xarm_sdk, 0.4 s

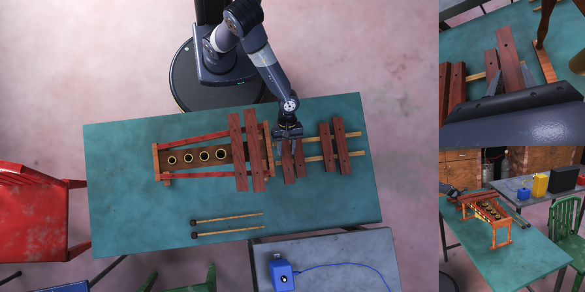R 534 203 71, 74 0 -67, -1 -100 0, 39. Base. Camera 614 -73 1306, -11 2 -99, 12 99 0
arm.set_servo_cartesian([534.1, 203.5, 71.4, 180.0, -47.9, -0.3])
arm.set_gripper_position(305)
base.move(0.0, 0.0, 0.0)

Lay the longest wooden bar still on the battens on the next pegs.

arm.set_servo_cartesian([534.5, 196.0, 165.7, 180.1, -48.0, -0.3])
arm.set_gripper_position(0)
